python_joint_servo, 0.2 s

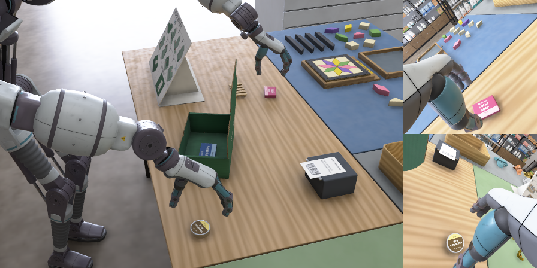R joints 108 69 -116 87 74 -32 28, 752 -539 105, -1 0 -100, 100 2 -1, 119, tips 22 -14 152, 30 130 153, 6 130 154. L joints 109 34 -120 71 67 -38 61, 924 255 105, 0 -1 -100, -100 -8 0, 78, tips 21 -9 153, 30 -107 155, 6 -107 154. Torso joints 523. Base. Camera 916 -1383 941, -14 80 -58, 99 15 -4
right.servo_j([1.892, 1.203, -2.021, 1.511, 1.296, -0.556, 0.495])
right.gripper.move(0.119)
right.move_thumb(0.022, -0.014, 0.152)
right.move_index(0.030, 0.130, 0.153)
right.move_middle(0.006, 0.130, 0.154)
left.servo_j([1.902, 0.600, -2.096, 1.235, 1.164, -0.668, 1.066])
left.gripper.move(0.078)
left.move_thumb(0.021, -0.009, 0.153)
left.move_index(0.030, -0.107, 0.155)
left.move_middle(0.006, -0.107, 0.154)
torso.move(0.523)
base.move(0.000, 0.000, 0.000)

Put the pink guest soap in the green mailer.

right.servo_j([1.891, 1.200, -2.021, 1.507, 1.300, -0.555, 0.492])
left.servo_j([1.842, 0.569, -2.106, 1.171, 1.143, -0.618, 1.082])
left.gripper.move(0.069)
left.move_thumb(0.021, -0.015, 0.153)
left.move_index(0.030, -0.102, 0.155)
left.move_middle(0.006, -0.102, 0.154)
